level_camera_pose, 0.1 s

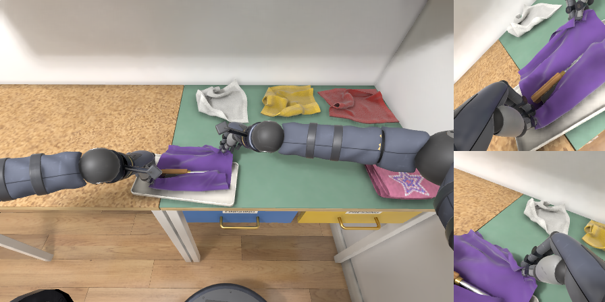R -8 537 432, -41 91 0, -8 -3 100, 0, tips 14 44 125, 22 54 127, 4 53 127, -13 47 122, -27 49 109. L -223 565 336, 0 100 -6, -15 -6 -99, 0, tips 14 -42 124, 22 -53 126, 4 -48 125, -12 -47 121, -27 -49 109. Base. Head 5 52. Camera 1401, 0 79 62, 100 0 0
R498634358459591500492497600000t500500500i500500500m500500500r500500500l500500500 L444641334500600494485494401000t500500500i500500500m500500500r500500500l500500500 B500500500 E500500

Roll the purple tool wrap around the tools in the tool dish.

Rt504525490i498483493m501492496 L444640333501600496485496401000t503479491i498515494m501504497l500499500
